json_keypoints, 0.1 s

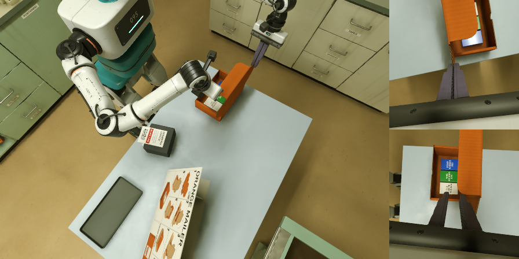R 526 -77 210, 9 40 -91, 98 -21 1, 25. L 620 166 171, -5 -30 -95, -99 15 0, 2. Base. Camera 681 -493 955, -18 31 -93, 88 47 -1
{"right": {"points": [515.0, -124.7, 320.1, 503.9, -72.5, 210.3, 548.0, -81.9, 210.6]}, "left": {"points": [625.8, 202.5, 285.4, 609.6, 167.8, 171.1, 631.2, 164.4, 171.2]}, "base": [0.0, 0.0, 0.000]}

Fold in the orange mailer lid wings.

{"right": {"points": [537.2, -162.6, 334.7, 519.8, -115.6, 221.6, 577.6, -131.6, 221.9]}, "left": {"points": [626.4, 202.7, 285.0, 611.0, 168.1, 170.7, 630.7, 165.0, 170.7]}}
